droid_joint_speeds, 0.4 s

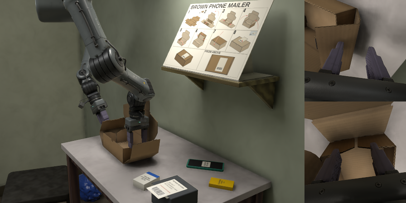R joints 20 27 -70 83 -51 -53 2, 288 -113 81, 1 0 -100, -93 -37 -1, 58. L joints 18 47 -114 100 32 -29 110, 154 146 95, 37 -38 -85, -32 80 -50, 45. Torso joints 739. Base. Camera 140 -1406 616, 16 95 -25, 99 -16 0

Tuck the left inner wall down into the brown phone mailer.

[0.00, 0.00, 0.00, 0.00, 0.00, 0.00, 0.00, 0.38, 0.05, -0.27, 0.06, -0.10, -0.12, -0.22, 0.08, 0.52, 0.001, 0.000, 0.000, 0.000]
